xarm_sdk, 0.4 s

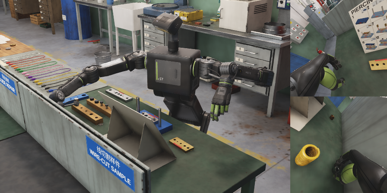R 674 -353 22, 18 -8 -98, 67 74 6, 15, tips 14 30 125, 24 60 126, 6 60 125, -10 40 62, -21 39 56. L 436 396 209, 0 0 -100, -100 -1 0, 33, tips 15 -23 124, 23 -70 126, 6 -70 125, -10 -40 66, -21 -39 59. Base. Camera 1825 773 939, -81 -43 -41, -46 89 -3
right.set_servo_cartesian([673.6, -352.7, 22.2, 176.4, 10.4, 137.4])
right.set_gripper_position(129)
right.move_thumb(13.9, 30.1, 124.6)
right.move_index(24.2, 59.8, 126.2)
right.move_middle(6.3, 59.5, 125.4)
right.move_ring(-9.6, 39.9, 61.8)
right.move_little(-20.6, 39.1, 55.5)
left.set_servo_cartesian([436.1, 396.2, 209.1, 179.7, -0.1, -89.7])
left.set_gripper_position(290)
left.move_thumb(14.7, -22.7, 124.0)
left.move_index(23.4, -70.5, 125.6)
left.move_middle(5.9, -70.3, 125.2)
left.move_ring(-9.8, -39.8, 66.1)
left.move_little(-21.4, -38.7, 59.4)
base.move(0.0, 0.0, 0.0)

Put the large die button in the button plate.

right.set_servo_cartesian([673.3, -352.6, 28.1, 176.4, 10.4, 137.4])
right.set_gripper_position(0)
right.move_thumb(16.9, 43.0, 120.7)
right.move_index(22.5, 51.8, 124.0)
right.move_middle(6.3, 54.5, 123.4)
right.move_ring(-9.5, 40.8, 57.0)
right.move_little(-20.5, 40.0, 52.1)
left.set_servo_cartesian([436.1, 396.0, 209.1, 179.7, -0.1, -89.7])
left.set_gripper_position(289)
left.move_thumb(14.5, -22.8, 124.0)
left.move_index(23.4, -70.1, 125.1)
left.move_middle(5.9, -70.2, 124.8)
left.move_ring(-9.9, -39.8, 66.2)
left.move_little(-21.0, -38.9, 58.8)
